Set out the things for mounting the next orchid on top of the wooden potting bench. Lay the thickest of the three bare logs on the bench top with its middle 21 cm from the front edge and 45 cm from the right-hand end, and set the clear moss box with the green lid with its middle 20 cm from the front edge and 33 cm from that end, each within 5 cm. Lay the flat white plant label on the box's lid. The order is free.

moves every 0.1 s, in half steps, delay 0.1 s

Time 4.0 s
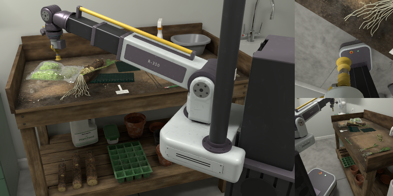C528 R400612559500600500549500587040e422570548

hold
R505516493500498500500
R513542483500496500500
R523568473500490500500
R530586465500482500500
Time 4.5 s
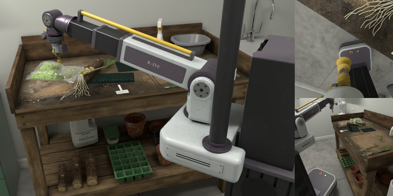C528 R402618556500600500547500588040e423574546

R535596460500476500500
R535598460500470500500
R533598461500470500500
R532600459500472500500
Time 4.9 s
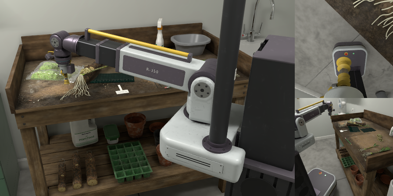C528 R409639548500600500529500596040e431591539

R531590463500480500500
R527574470500488500500
R516548480
hold
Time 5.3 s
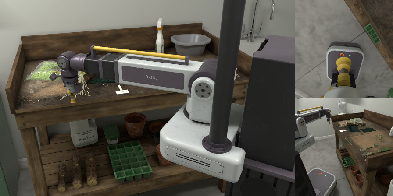C528 R415657541500600500517500599040e438607532

hold
R500500500
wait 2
R500504500
R500510500e500510502
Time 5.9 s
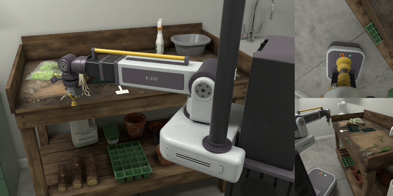C528 R415659540500600500517500599040e439610531

R500518500e500518502
R500524500e500526502
R500530500e500532502
R500538500e500538502
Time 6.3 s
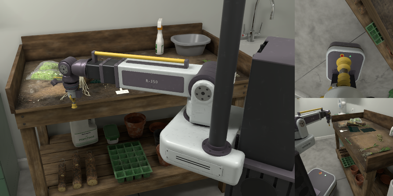C528 R415662540500600500517500599040e439613531

R500544500e500542502
R500550500e500548502
R500550500e500550502
R500546500e500546502
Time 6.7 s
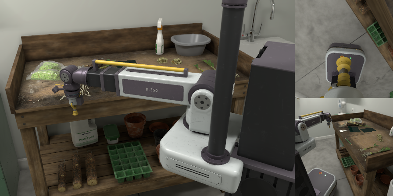C528 R415672540500600500517500599040e439623531

R500544500e500544502
R500540500e500540502
R500538500e500538502
R500536500e500536502
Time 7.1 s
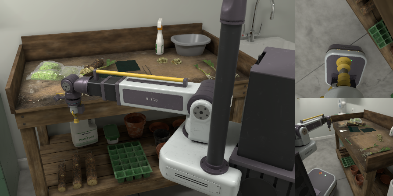C528 R415682540500600500517500599040e439633531

R500532500e500534502
R500540500e500540502
R500540500e500540502
R500536500e500538502
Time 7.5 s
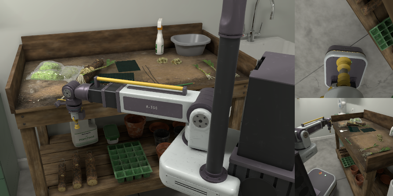C528 R415690540500600500517500599040e439641531

R500540500e500540502
R500538500e500538502
R500540500e500540502
R500540500e500540502
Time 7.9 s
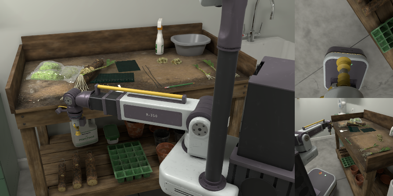C528 R415698540500600500517500599040e438649531

R500538500e500538502
R500536500e500536502
R500536500e500538502
R500538500e500538502
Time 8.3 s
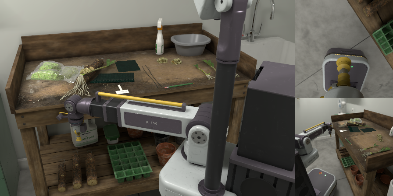C528 R415707540500600500517500599040e439657531

R500538500e500540502
R500542500e500542502
R500540500e500542500
R500544500e500544500
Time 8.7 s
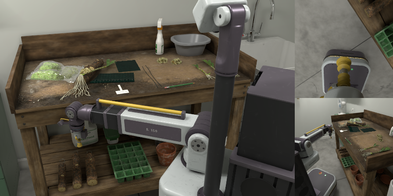C528 R415716540500600500517500599040e439666531

R500542500e500542500
R500540500e500540502
R500538500e500540502
R500542500e500542502
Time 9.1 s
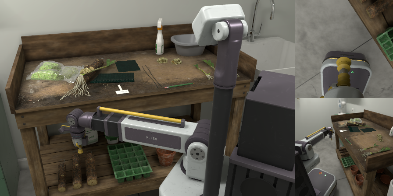C528 R415725540500600500517500599040e438675531

R500544500e500544500
R500542500e500542500
R500540500e500542500
R500542500e500542502
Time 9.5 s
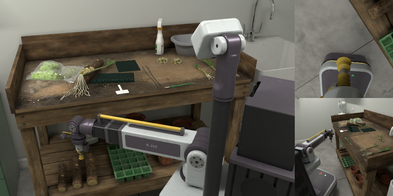C528 R415734540500600500517500599040e438685531

R500542500e500542502
R500538500e500540502
R500536500e502538500
R500530500e500532500
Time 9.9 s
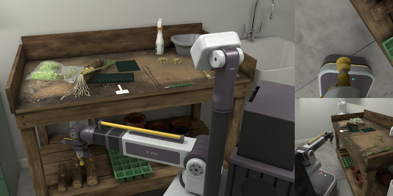C528 R415743540500600500517500599040e438693531

R500520500
R500514500e500514500
hold
hold
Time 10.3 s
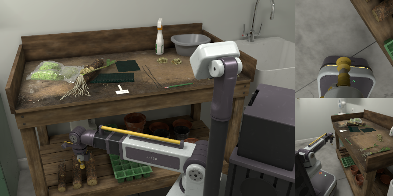C528 R415747540500600500517500599040e438698531

hold
hold
hold
R500522522
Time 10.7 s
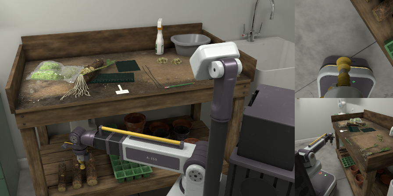C528 R415748540500600500517500599040e438699531

R497544547
R495558568
R494564581500498500500
R493564589
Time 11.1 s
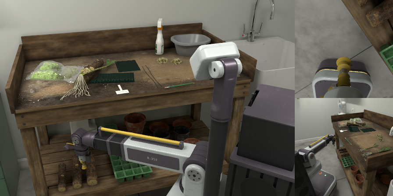C528 R415757551500600500517500599040e437705538

R492560591
R490556594
R491554596
R491554596
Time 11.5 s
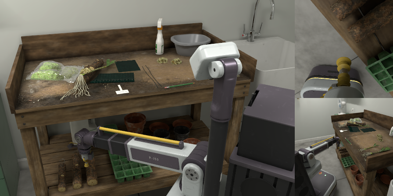C528 R413770571500600500516500599040e434716556

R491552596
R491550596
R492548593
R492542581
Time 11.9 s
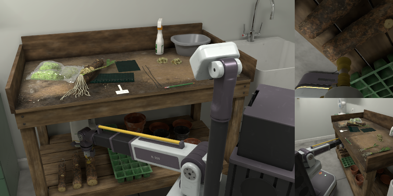C528 R411781592500600500516500599040e431727575

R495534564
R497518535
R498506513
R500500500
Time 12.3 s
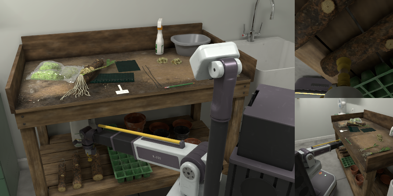C528 R410787604500600500516500599040e428733588

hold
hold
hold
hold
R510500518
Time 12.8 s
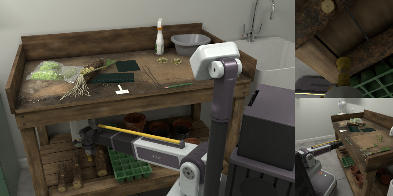C528 R410787604500600500516500599040e428733588

R522500540
R537500562
R546498574500498500500
R540498567
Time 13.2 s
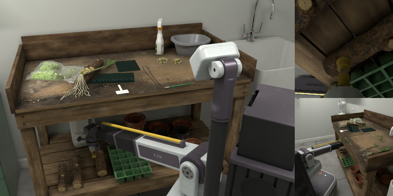C528 R416787613500600500516500599040e432733595

R531500551
R518500529
hold
hold
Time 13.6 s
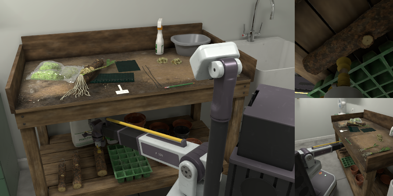C528 R421787623500600500515500599040e438733605

hold
R500522500500500500460
R500542500
R500546500
R500542500
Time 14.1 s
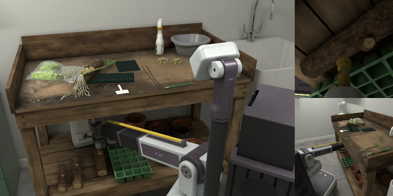C528 R421792623500600500515500599040e438737605

R500532500
R500522500
hold
hold
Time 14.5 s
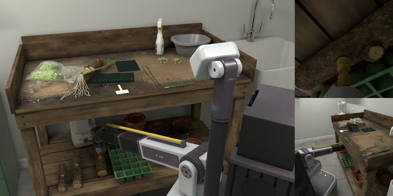C528 R421798623500600500515500599000e438743605

R500490500
R500476500
R500462500
R500458500
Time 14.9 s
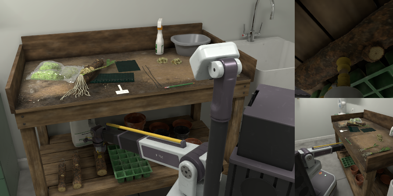C528 R421796623500600500515500599000e438741605

R500470500
hold
hold
R502490479
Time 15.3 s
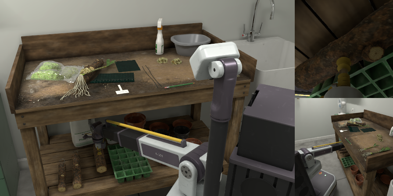C528 R421791623500600500515500599000e438737605

R501480455
R502468428
R501460412
R501452402
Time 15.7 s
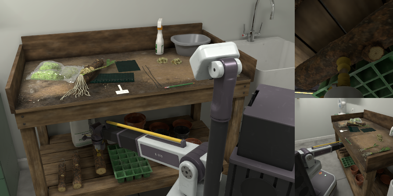C528 R421788614500600500515500599000e438733597

R499450402
R501448402
R501448402
R498446400
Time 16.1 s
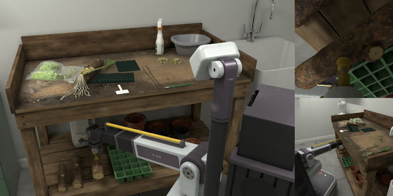C528 R421777593500600500515500599000e440724577

R497448403
R495448403
R494448401
R493448404
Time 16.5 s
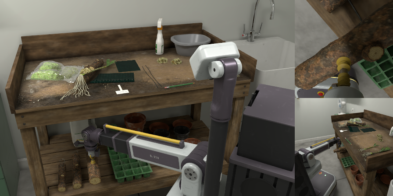C528 R421766571500600500515500599000e441714557

R493444405
R492440410
R490432410
R487428417
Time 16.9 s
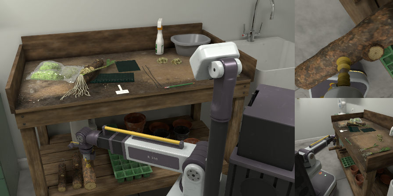C528 R419754550500600500515500599000e442704539

R484426422
R479420427
R476416433
R477410437
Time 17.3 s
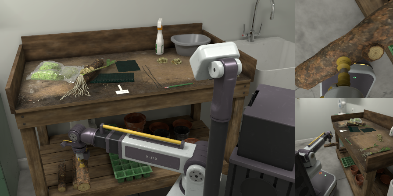C528 R416738533500600500515500599000e439691525

R478408441
R480408441
R481410438
R483412436
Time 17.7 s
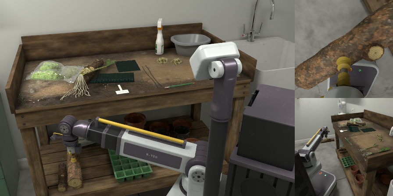C528 R411719519500600500515500599000e435675514

R485412438
R487426447
R490444459
R495468476
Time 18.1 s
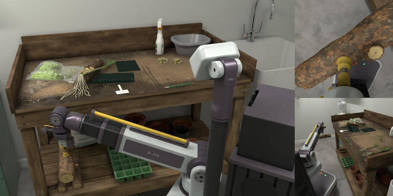C528 R408701507500600500515500599000e432660503

R500488492
R500498500
hold
hold
R500490500
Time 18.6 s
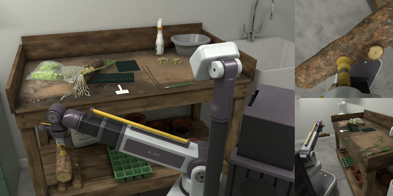C528 R407697503500600500515500599000e431656500

R500478500e500478500
R500462500e498464502
R500450500e498450500
R500444500e500446500
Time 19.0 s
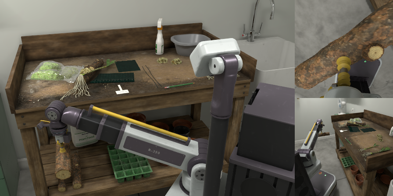C528 R407692503500600500515500599000e431652500

R500448500e500450500
R500458500e498458500
R500458500e500458500
R500454500e500454500
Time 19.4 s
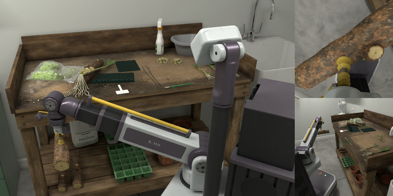C528 R407682503500600500515500599000e431642500

R500454500e500454500
R502454500e500456502
R502454502e500454502
R500458502e500458500
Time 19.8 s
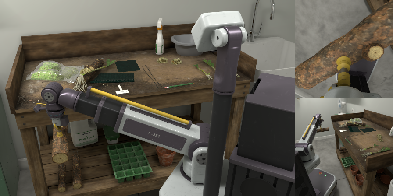C528 R407672503500600500515500599000e431632500

R500468500e498466500
hold
R500494500
hold
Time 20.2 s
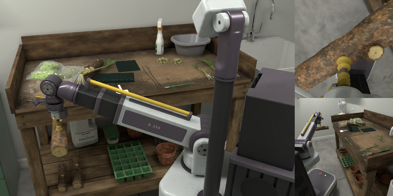C528 R407666503500600500515500599000e431626501

hold
hold
hold
R500492500
R500482500e498484500
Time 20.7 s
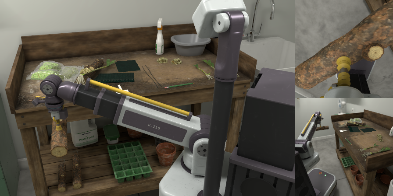C528 R407666504500600500515500599000e431626501

R500468500e498470500
R500458500e500458500
R502448500e500450500
R502438500e500442500
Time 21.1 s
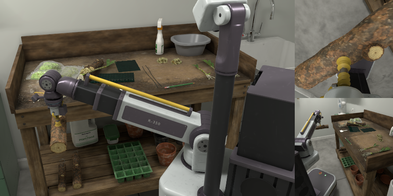C528 R407660503500600500515500599000e431620501

R500440500e498444500
R500452500e498454500
R500454500e500454500
R500452500e498452500
